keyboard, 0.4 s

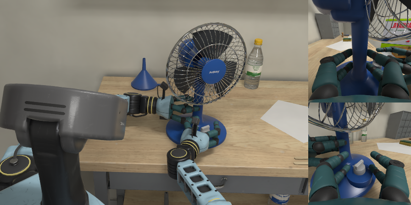R 174 614 938, 44 4 90, 90 0 -44, 48, tips 19 -32 131, 19 32 131, -19 31 131, -19 -31 131. L 151 593 1007, 99 1 -16, -16 0 -99, 26, tips 18 21 129, 19 -21 130, -19 -22 130, -19 21 130. Camera 681, 1 49 87, 100 -2 0

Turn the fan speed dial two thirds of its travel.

R> a1 x2 L> x15
